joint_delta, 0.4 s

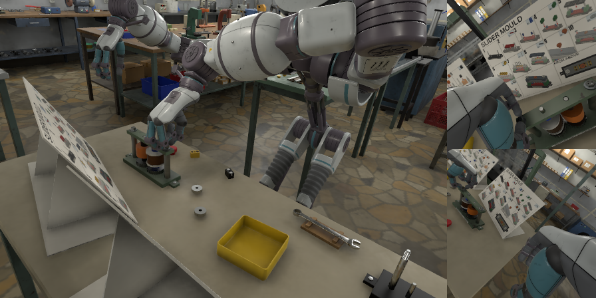R joints 18 77 41 115 90 -81 -1, 574 -530 204, 1 0 -100, 94 35 1, 51, tips 21 22 153, 30 93 155, 6 94 154. L joints 148 21 -113 115 68 -75 103, 687 -66 112, 0 2 -100, -100 -9 0, 5, tips 24 -41 132, 26 -76 135, 9 -55 80. Torso joints 349. Base. Camera 1152 532 514, -67 -57 -47, -67 74 7

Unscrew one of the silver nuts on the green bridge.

R500500500499500499499499t500500500i500500500m500500500 L482594501498533767050501t500501501i500500500m500501512 B500500500
